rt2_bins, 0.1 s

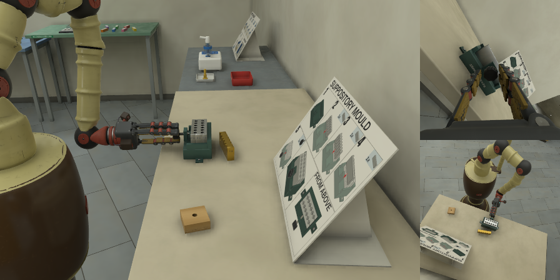R 493 122 934, 95 -32 0, -14 -42 90, 43. Base. Camera 280 -896 1426, 28 85 -45, 94 -33 -2

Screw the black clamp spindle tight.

0 128 128 128 89 141 127 171 128 128 128
